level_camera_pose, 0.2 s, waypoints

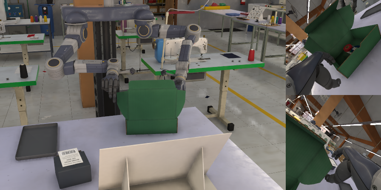R -138 536 1340, 0 78 -63, -1 -63 -78, 61, tips 17 9 125, 24 85 125, 6 85 125, -10 40 67, -21 39 60. L 167 648 1511, -7 96 -28, 25 29 93, 56, tips 15 -12 124, 24 -82 125, 7 -82 126, -9 -40 66, -21 -39 60. Base. Camera 732, 0 36 93, 100 0 0
R465634585500578437499437422061t500500500i500500500m500500500r500500500l500500500 L542662628493596472525529593056t500500500i500500500m500500500r500500500l500500500 B500500500

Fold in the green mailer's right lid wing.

R464634584500578437499437422062t499499499i500499500m500499500 L543659626493597475526526593058m500496502
